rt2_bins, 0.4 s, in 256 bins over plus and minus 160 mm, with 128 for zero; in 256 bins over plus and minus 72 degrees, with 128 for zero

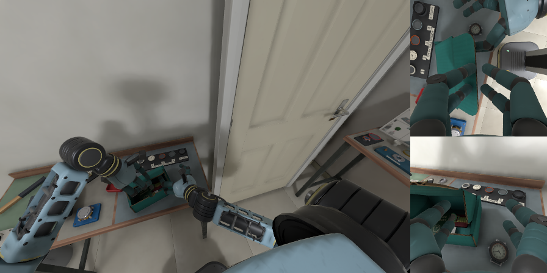R 477 -92 970, 92 18 -36, 16 -98 -8, 80, tips 18 -49 131, 19 48 131, -19 48 131, -19 -48 132. L 451 14 1049, 1 -34 -94, -100 3 -2, 7, tips 18 12 130, 19 -11 130, -19 -18 130, -19 11 130. Base. Camera 123 -39 1520, 62 -36 -70, -51 -86 0

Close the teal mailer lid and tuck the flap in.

0 183 109 142 141 153 154 63 128 128 128 128 129 128 128 128 128 128 128 128 131 126 127 128 129 135 255 128 125 128 128 132 127 128 132 127 128 124 128 128 128 128
